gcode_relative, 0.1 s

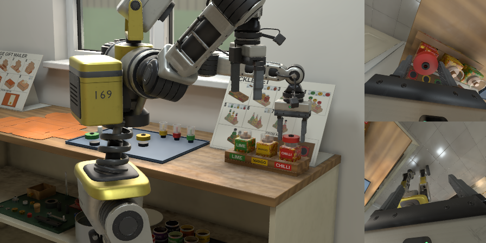R 279 -197 1180, 0 0 -100, 0 -100 0, 110. L 593 59 965, 0 0 -100, -72 69 0, 63. Base. Camera -405 -1454 1427, 37 90 -23, 93 -37 1

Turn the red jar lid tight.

T2 G91 G1 X0.0 Y0.0 Z0.0 A0.0 B0.0 C11.8 S63.1
